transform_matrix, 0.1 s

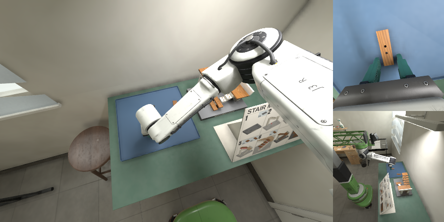R 718 180 18, 7 0 -100, -8 -100 0, 43. Base. Head -17 60. Camera 506 175 611, 48 -15 -87, -29 -96 0
matrix: 0.995 -0.077 0.069 0.718 -0.077 -0.997 -0.004 0.180 0.069 -0.001 -0.998 0.018; gripper: 0.043
base: 0.000 0.000 0.000
head: -0.299 1.049

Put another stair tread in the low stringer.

matrix: 0.995 -0.077 0.071 0.718 -0.077 -0.997 -0.003 0.180 0.071 -0.002 -0.997 0.018; gripper: 0.016
